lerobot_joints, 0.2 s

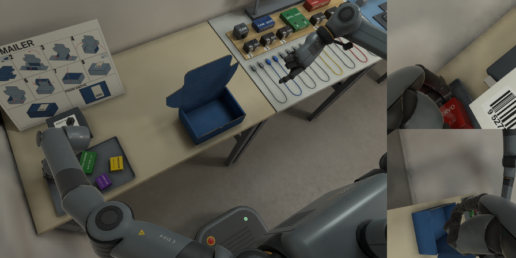R joints 49 91 -57 87 -36 74 47, 536 -302 1084, 44 24 -87, -49 87 0, 0, tips 35 77 94, 30 110 120, 6 40 65, -13 37 59. L joints 66 58 -85 40 -115 70 -85, 634 534 876, -1 0 -100, -3 -100 0, 39, tips 17 -19 123, 26 -74 125, 6 -74 124, -13 -41 59. Torso joints 700. Base. Camera 213 315 1791, 34 -26 -90, -49 -87 7
{"right_j1.pos": 48.7, "right_j2.pos": 90.6, "right_j3.pos": -56.9, "right_j4.pos": 87.1, "right_j5.pos": -36.2, "right_j6.pos": 73.7, "right_j7.pos": 47.4, "right_grip.pos": 0, "right_thumb_x.pos": 35.3, "right_thumb_y.pos": 77.1, "right_thumb_z.pos": 94.0, "right_index_x.pos": 29.6, "right_index_y.pos": 110.2, "right_index_z.pos": 120.4, "right_middle_x.pos": 5.6, "right_middle_y.pos": 40.3, "right_middle_z.pos": 64.8, "right_ring_x.pos": -13.0, "right_ring_y.pos": 37.3, "right_ring_z.pos": 59.4, "left_j1.pos": 65.8, "left_j2.pos": 58.4, "left_j3.pos": -84.9, "left_j4.pos": 40.4, "left_j5.pos": -114.8, "left_j6.pos": 69.5, "left_j7.pos": -85.2, "left_grip.pos": 40, "left_thumb_x.pos": 16.8, "left_thumb_y.pos": -18.8, "left_thumb_z.pos": 123.3, "left_index_x.pos": 26.0, "left_index_y.pos": -74.0, "left_index_z.pos": 124.7, "left_middle_x.pos": 5.6, "left_middle_y.pos": -74.1, "left_middle_z.pos": 124.3, "left_ring_x.pos": -13.3, "left_ring_y.pos": -40.7, "left_ring_z.pos": 59.0, "t1.pos": 700.4, "forward.pos": 0.0, "left.pos": 0.0, "turn_left.pos": 0.0}

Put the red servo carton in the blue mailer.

{"right_j1.pos": 48.6, "right_j2.pos": 90.7, "right_j3.pos": -56.9, "right_j4.pos": 87.2, "right_j5.pos": -36.1, "right_j6.pos": 73.6, "right_j7.pos": 47.3, "right_grip.pos": 0, "right_thumb_x.pos": 35.3, "right_thumb_y.pos": 77.3, "right_thumb_z.pos": 93.7, "right_index_x.pos": 29.8, "right_index_y.pos": 110.5, "right_index_z.pos": 120.6, "right_middle_x.pos": 5.6, "right_middle_y.pos": 39.9, "right_middle_z.pos": 65.2, "right_ring_x.pos": -12.9, "right_ring_y.pos": 37.3, "right_ring_z.pos": 59.3, "left_j1.pos": 67.9, "left_j2.pos": 61.6, "left_j3.pos": -84.9, "left_j4.pos": 44.4, "left_j5.pos": -114.6, "left_j6.pos": 72.1, "left_j7.pos": -85.3, "left_grip.pos": 25, "left_thumb_x.pos": 17.8, "left_thumb_y.pos": -37.8, "left_thumb_z.pos": 119.3, "left_index_x.pos": 25.1, "left_index_y.pos": -63.9, "left_index_z.pos": 122.9, "left_middle_x.pos": 5.6, "left_middle_y.pos": -64.0, "left_middle_z.pos": 121.5, "left_ring_x.pos": -13.2, "left_ring_y.pos": -41.4, "left_ring_z.pos": 57.5, "t1.pos": 700.6, "forward.pos": 0.0, "left.pos": 0.0, "turn_left.pos": 0.0}
